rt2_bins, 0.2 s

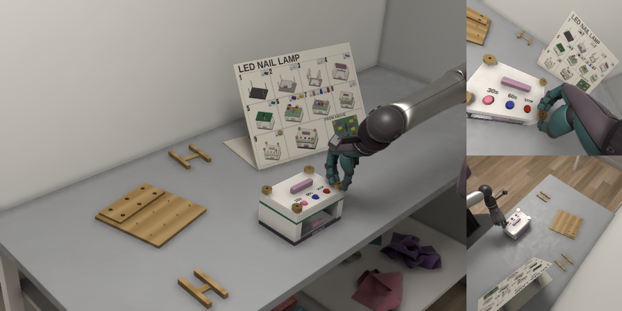R 454 84 110, 0 0 -100, 94 -34 0, 20, tips 10 28 124, 25 61 126, 6 66 126, -10 41 57, -22 41 52. Base. Camera -275 1161 891, 62 -61 -49, -69 -73 3

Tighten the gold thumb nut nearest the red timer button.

0 128 128 128 128 128 128 172 131 126 128 128 133 128 128 130 128 128 128 131 128 128 130 128 128 128
